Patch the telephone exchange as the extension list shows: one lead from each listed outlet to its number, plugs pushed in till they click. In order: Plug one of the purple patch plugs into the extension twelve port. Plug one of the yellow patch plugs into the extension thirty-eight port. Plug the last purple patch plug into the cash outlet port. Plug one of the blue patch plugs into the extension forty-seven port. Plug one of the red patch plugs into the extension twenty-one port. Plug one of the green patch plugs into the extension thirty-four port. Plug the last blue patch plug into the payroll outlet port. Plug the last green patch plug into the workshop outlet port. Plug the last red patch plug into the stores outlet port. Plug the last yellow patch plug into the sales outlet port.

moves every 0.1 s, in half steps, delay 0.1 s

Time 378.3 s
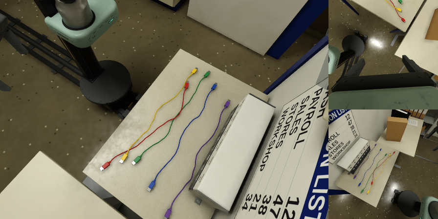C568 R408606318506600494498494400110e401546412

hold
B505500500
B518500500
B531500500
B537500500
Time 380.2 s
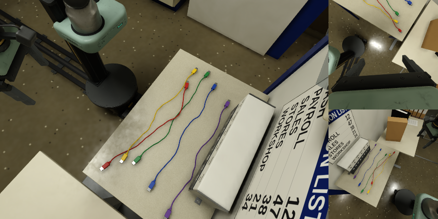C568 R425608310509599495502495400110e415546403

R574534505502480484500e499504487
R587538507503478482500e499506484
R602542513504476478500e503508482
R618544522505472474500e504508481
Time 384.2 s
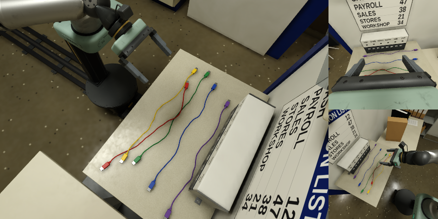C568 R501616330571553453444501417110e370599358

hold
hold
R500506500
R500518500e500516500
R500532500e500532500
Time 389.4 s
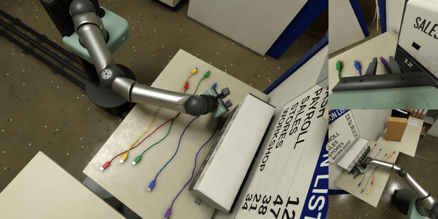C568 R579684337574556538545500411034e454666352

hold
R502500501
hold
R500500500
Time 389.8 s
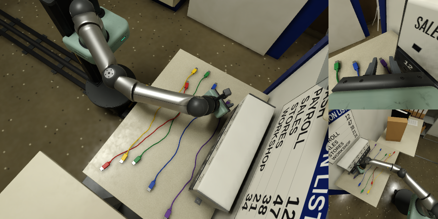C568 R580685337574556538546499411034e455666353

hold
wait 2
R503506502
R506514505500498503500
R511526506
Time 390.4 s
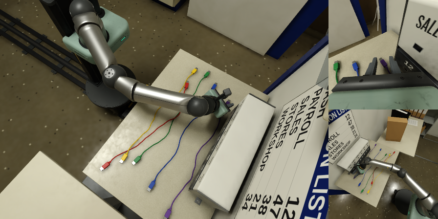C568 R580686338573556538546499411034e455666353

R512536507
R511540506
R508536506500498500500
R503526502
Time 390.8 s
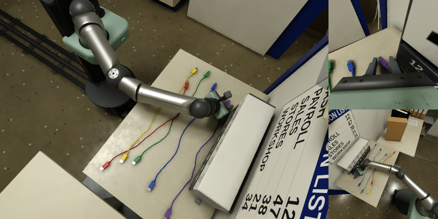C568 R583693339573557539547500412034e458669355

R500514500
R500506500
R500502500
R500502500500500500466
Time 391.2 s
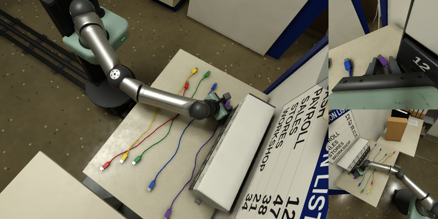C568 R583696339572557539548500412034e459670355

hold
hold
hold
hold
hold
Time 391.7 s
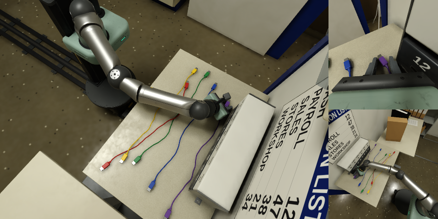C568 R583696339572557539548500412030e459671355

hold
hold
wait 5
R497494500
R495484504
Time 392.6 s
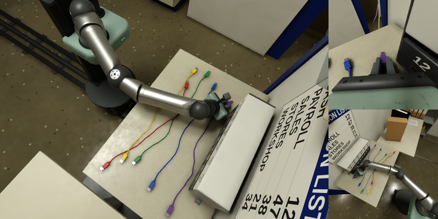C568 R583696339572557539548500412015e459671355

R487472508
R481464513500502500500
R470462520500504500500
R459466529500504500500
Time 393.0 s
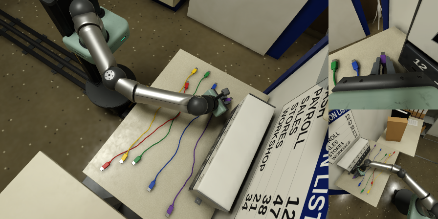C568 R580689342573557538547500411015e455669352

R448476536501506498500
R442488545503508500500e417510471
R438496551502510501500e419508475
R434502553500512500500e415494477
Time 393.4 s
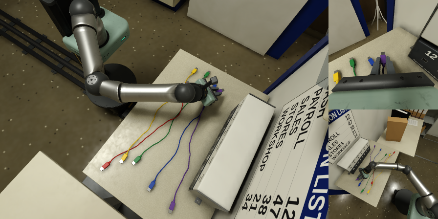C568 R568685351575556534541500409015e438669346

R432502552500512500500e414486482
R432504552502510501500
R434502553502510501500
R432504552500512500500
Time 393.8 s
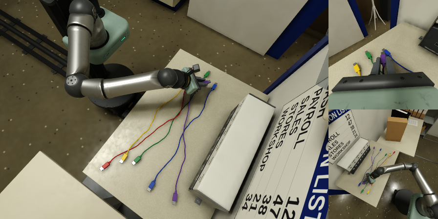C568 R553686362578557527532500405015e420666342

R432504552500512500500
R435502551500512500500e443482500
R444502543500512500500e452492502
R454500528502516501500
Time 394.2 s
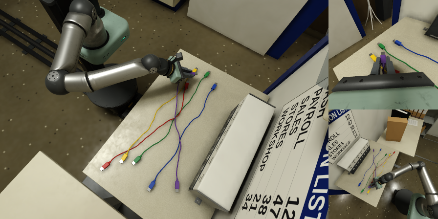C568 R538686374581556519523500403015e405660341

R474496505502520501500
R496494482500524500500
R521490458500530500500
R537488440500534500500e537506497
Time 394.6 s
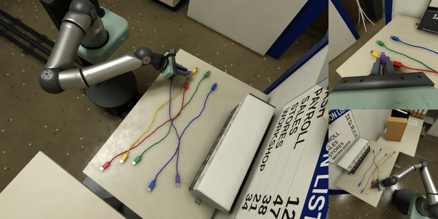C568 R535685373582556505506500400015e400658342

R546488427500536500500
R549486424500536500500
R549484424497536500500
R547486423497536500500e556500501
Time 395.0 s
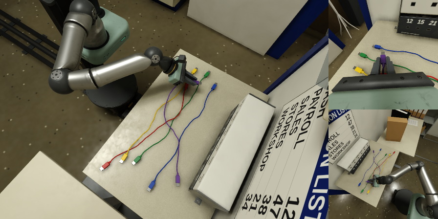C568 R544682357581557483479500402015e409658341

R547488426500534500500
R547492430500532500500
R546498437498528499500
R546502444498522499500e553504509
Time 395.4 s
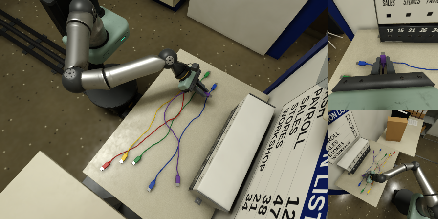C568 R555680341574557464456500410015e422656342

R544508453500516500500e552506511
R544514460500510500500e544506510
R540516470e536508509
R535520476e531512508
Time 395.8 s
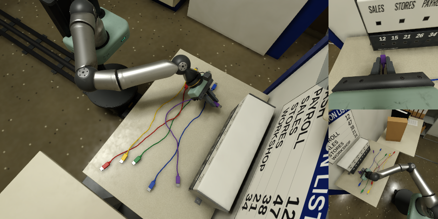C568 R564682331570556456447500415015e433657344

R529518481e526512505
R522514487e522510504
R514508491
R509504494
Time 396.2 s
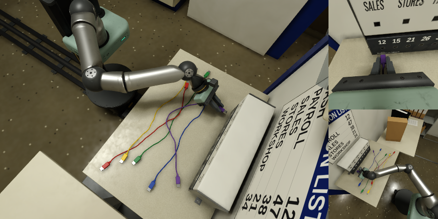C568 R570686327570556456447500415015e439659345

hold
hold
R500500500
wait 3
R502500497498502499500
R505500496498504499500
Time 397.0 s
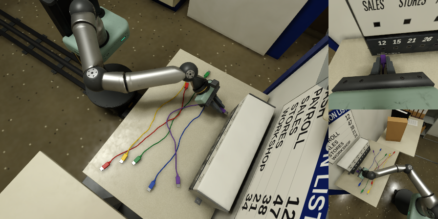C568 R571686327570556456447500415015e440660346

R508502496
R509500494
R509500494
R508500496
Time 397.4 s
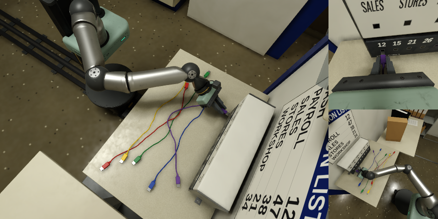C568 R573686326570556454445500416015e442660346

R506500495
R506500495
R508500496
R509500494
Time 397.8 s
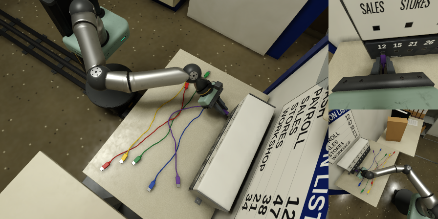C568 R575686325570556454445500416015e443659347

R509500494
R510500493
R510500493
R512500491
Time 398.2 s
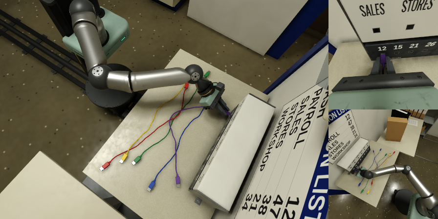C568 R576686324569556455445500416015e445659348

R514500491
R516500489
R510500493
R510500493
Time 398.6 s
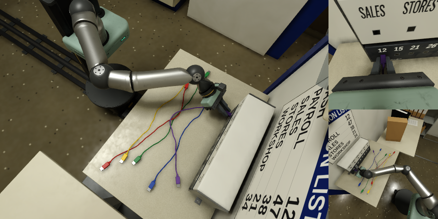C568 R577686323569557455445500416015e446659348

R506500495
R504500498
R501500498
R500500500
hold
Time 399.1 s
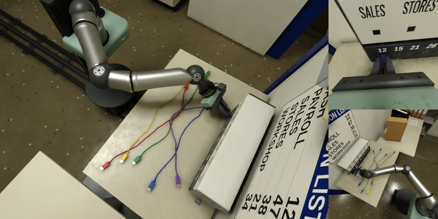C568 R577686323569556455445500416015e446659348

R500500500
hold
hold
R499500502500500500511
hold
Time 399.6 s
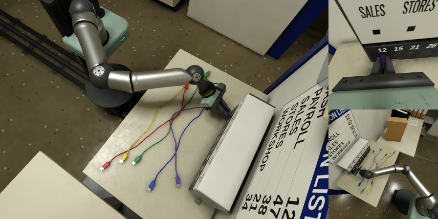C568 R577686323570556455445500416015e446659348

hold
hold
R497496500
R496492502
R488482503500502500500
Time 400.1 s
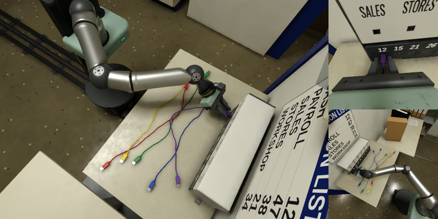C568 R577686323570556455445500416026e445659348

R476472505500506500500e482490494
R461464499500510500505e474484491
R451462489500516500500e470478490
R438464479500522500506e466476490
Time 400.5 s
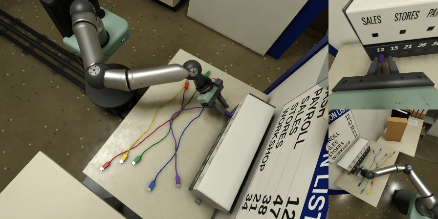C568 R571680324568556452442500419031e442656346

R430474471502528501500e467480491
R424478461502532501504e469482492
R420484456500534503500e466484492
R416492456502536501500e468484493
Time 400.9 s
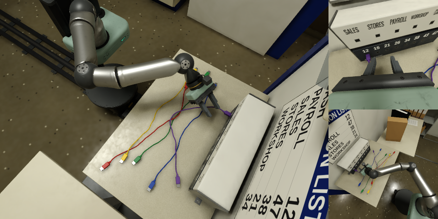C568 R556674318556556439427500432041e434652344

R415496457502538501500e465490494
R416500456500536500500e469494495
R416502456500536500500e469496495
R415504457502536501500
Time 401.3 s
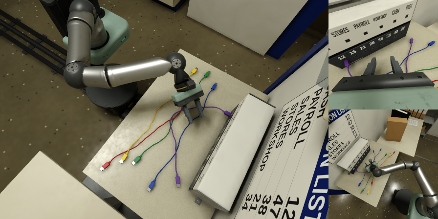C568 R537672308538556427411500454041e426649343

R415506460502536501500
R414506459502536501500
R415504460502536501500
R415504460502536501500e477502498
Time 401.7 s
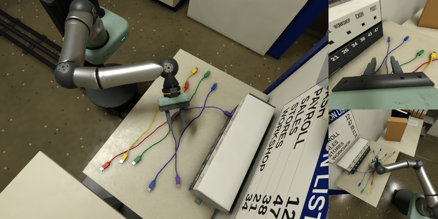C568 R518673299517557420402501480041e418648342

R415506460502536501500e477506498
R415508460502536501500e474504498
R414510462500536500500e478498499
R417514464500536500500e478474503
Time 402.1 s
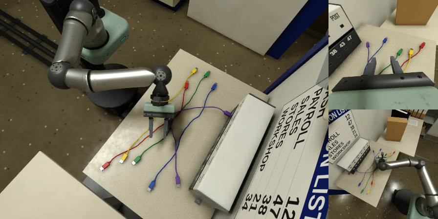C568 R499675291494558419400500508041e412649342

R419518465502536501500e481448509
R423520466502534501500e487444511
R430522471500532500500e490466507
R439522475500528500500e494476505
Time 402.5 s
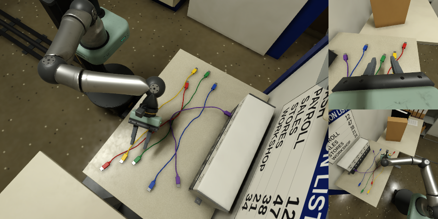C568 R481678283472559424406500534041e408640343

R453520480503522500500e498484503
R467514488501514498500
R480508493500508500500
R491504496
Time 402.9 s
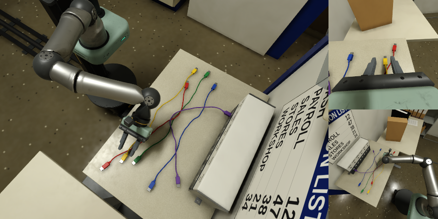C568 R470683279460559430413500549041e406637344

R497502498500502500500
R497500500500502500500
hold
hold
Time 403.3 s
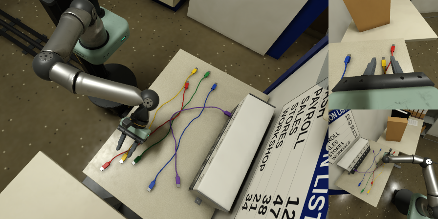C568 R468683278458559431414500552041e406637344

hold
R500506497500500500496
R498514493500500500486
R494528491
R493538490500498500495
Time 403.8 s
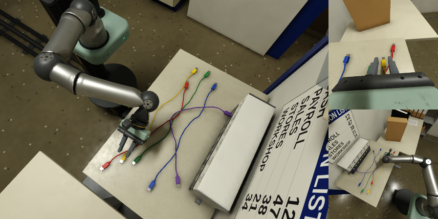C568 R468685277459559431414500551027e406638344

R493540490
R496536492
R498526496
R500514500
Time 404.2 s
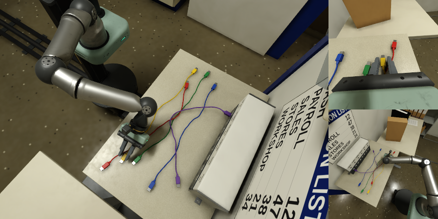C568 R467694275459559430414500551022e406642343

R500506500
hold
hold
R500500500502500501478
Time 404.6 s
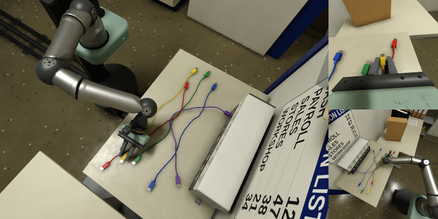C568 R467695275459559430414500551022e406643343

hold
hold
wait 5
R500492500500498500500
R503482500500494500500
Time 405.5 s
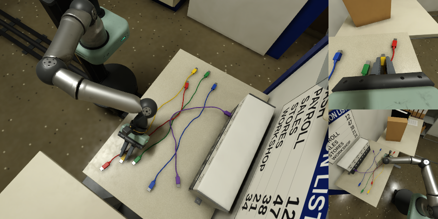C568 R467695275459559431414499551015e406643343

R506470499500488500500
R510460500500484500500e479484505
R522458501498478499500e481480506
R534464500498472499500e482478507
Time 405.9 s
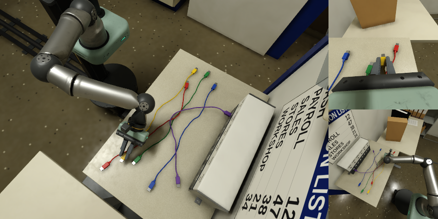C568 R469687275466559427409500542015e403640343

R548472503500468500500
R556484504500464500500
R564490505500462500500
R565492506500464500500
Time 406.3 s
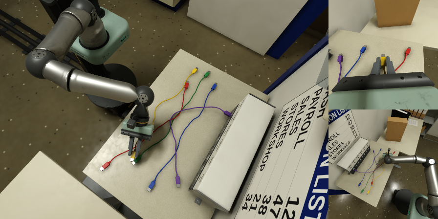C568 R480682276486559420402500517015e401636345

R568494508498464499500
R566494509498462499500
R566494509500462500500e500510497
R566494509500462500500
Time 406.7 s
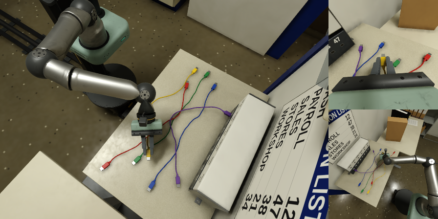C568 R494681277509558419401499489015e402635345

R566494509498462499500
R566492509498464499500
R566494509500464500500
R564494510500462500500
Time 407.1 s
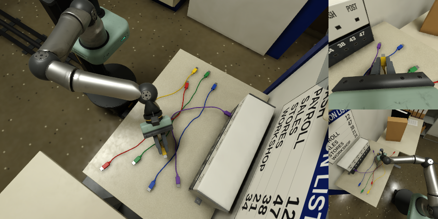C568 R510679279531558425408499462015e403637344

R563494512500462497500
R565494513500464497500e515514496
R564496510500464500500e521518495
R561498508500464500500
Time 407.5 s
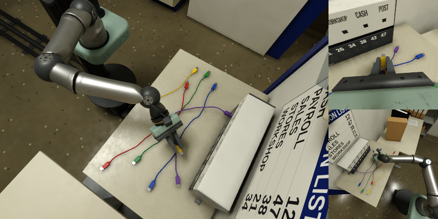C568 R524678281551558436422500437015e406639343

R558502505498468499500
R553510499498472499500
R546518494500476500500
R539520491500482500500
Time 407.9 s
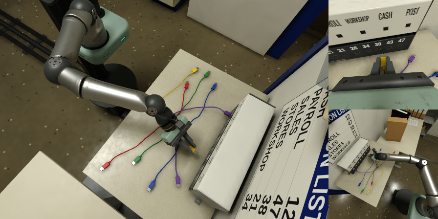C568 R536680282564557449439499421015e413643343

R530518493500488500500
R522518491500492500500
R513512492500494500500
R508508496
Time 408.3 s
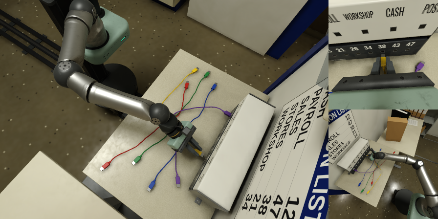C568 R542684280569558456446499416015e419647342

hold
R500502500
R500500500
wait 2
R501500498
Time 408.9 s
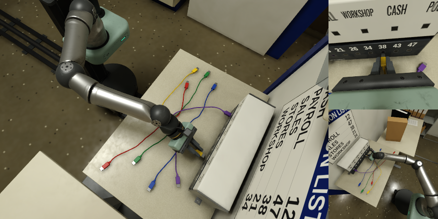C568 R543684279569558456447499415015e420648342

R504504498
R507504498
R508502496
R509500494
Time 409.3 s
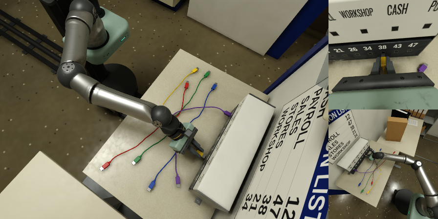C568 R544685279569558456447499415015e421649342

R509500494
R508500496
R506500495
R509498494498500499500
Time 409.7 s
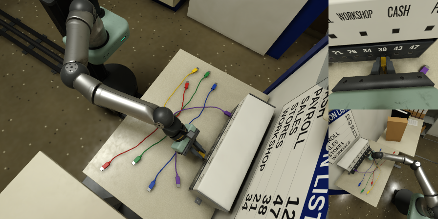C568 R546685278569558456447499415015e424649343

R509500494
R512500494
R510498493
R513498492
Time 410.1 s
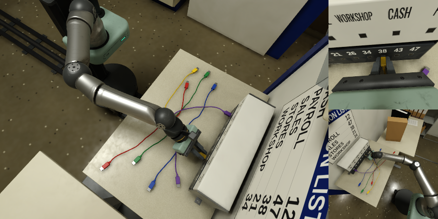C568 R547685277569558456447499415015e426650343

R514500491
R516500492
R512500494
R508500496
